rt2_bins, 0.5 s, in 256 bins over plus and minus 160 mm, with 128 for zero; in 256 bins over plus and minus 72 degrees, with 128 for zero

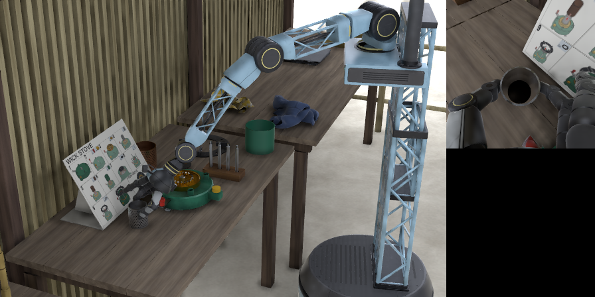R 907 549 71, 59 35 -73, 50 -86 0, 66, tips 0 -47 176, 30 111 168, 0 42 178, -30 112 167. Base. Camera 246 2767 1420, 14 -89 -43, -99 -15 0

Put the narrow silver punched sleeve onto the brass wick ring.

0 126 125 152 128 128 127 168 128 128 128 128 126 129 128 128 128 128 120 133 128 128 128
